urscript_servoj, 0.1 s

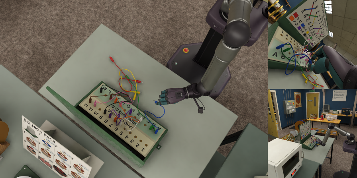R joints -14 62 0 99 59 -70 -29, 644 -38 957, 43 -55 -71, 67 -34 66, 1, tips 15 35 124, 16 57 126, 7 45 64, -10 43 56, -22 42 51. Torso joints 788. Base. Camera 993 70 2192, -25 -20 -95, -60 80 -1
servoj([-0.2437, 1.0885, 0.0010, 1.7288, 1.0313, -1.2225, -0.5094])
rq_move(251)
set_thumb([0.015, 0.035, 0.124])
set_index([0.016, 0.057, 0.126])
set_middle([0.007, 0.045, 0.064])
set_ring([-0.010, 0.043, 0.056])
set_little([-0.022, 0.042, 0.051])
set_torso([0.788])
set_base([0.000, 0.000, 0.0000])

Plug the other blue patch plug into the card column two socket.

servoj([-0.1285, 1.0765, -0.0211, 1.7686, 0.5552, -1.1611, -0.0302])
rq_move(254)
set_thumb([0.016, 0.048, 0.120])
set_index([0.018, 0.044, 0.121])
set_middle([0.007, 0.045, 0.063])
set_ring([-0.010, 0.042, 0.056])
set_little([-0.021, 0.042, 0.051])
